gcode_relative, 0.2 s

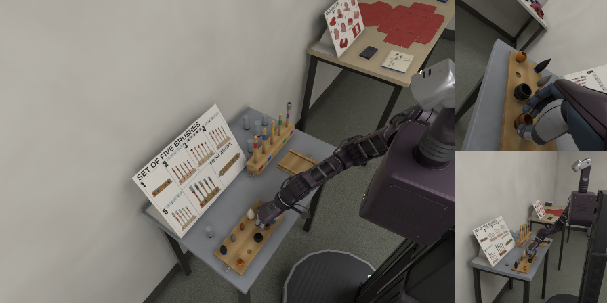R 360 71 38, 8 0 -100, 57 82 5, 18, tips 13 23 105, 20 53 105, 5 53 105, -8 34 55, -18 33 50. Base. Camera 158 522 1058, 38 -50 -77, -84 -54 -7

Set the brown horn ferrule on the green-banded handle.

G91 G1 X0.0 Y0.0 Z0.0 A0.0 B0.0 C0.0 S15.6
M100 (thumb) -1.0 -2.1 0.7
M100 (index) 0.1 -2.7 0.1
M100 (middle) 0.0 3.6 0.2
